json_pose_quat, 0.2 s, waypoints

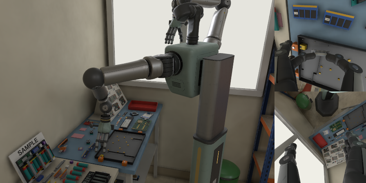R 292 -178 604, 0 0 -100, 0 100 0, 126, tips 0 -75 145, 23 74 147, 0 74 147, -23 74 147. L 328 433 42, -11 18 -98, 56 -80 -21, 23, tips 0 22 129, 23 -79 145, 0 -19 131, -23 -79 145. Base. Camera -615 1116 790, 66 -67 -34, -71 -70 0
{"right": {"position": [0.292, -0.178, 0.604], "rotation": [0.000, 0.001, -1.000, -0.001], "gripper": 0.126, "thumb": [0.000, -0.075, 0.145], "index": [0.023, 0.074, 0.147], "middle": [0.000, 0.074, 0.147], "ring": [-0.023, 0.074, 0.147]}, "left": {"position": [0.328, 0.433, 0.042], "rotation": [0.104, -0.949, -0.298, 0.023], "gripper": 0.023, "thumb": [0.000, 0.022, 0.129], "index": [0.023, -0.079, 0.145], "middle": [0.000, -0.019, 0.131], "ring": [-0.023, -0.079, 0.145]}, "base": [0.000, 0.000, 0.000]}

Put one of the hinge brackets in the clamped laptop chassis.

{"right": {"position": [0.293, -0.179, 0.604]}, "left": {"position": [0.310, 0.419, 0.040], "rotation": [0.104, -0.961, -0.255, 0.029], "gripper": 0.008, "thumb": [0.000, 0.016, 0.126], "middle": [0.000, -0.009, 0.127]}}
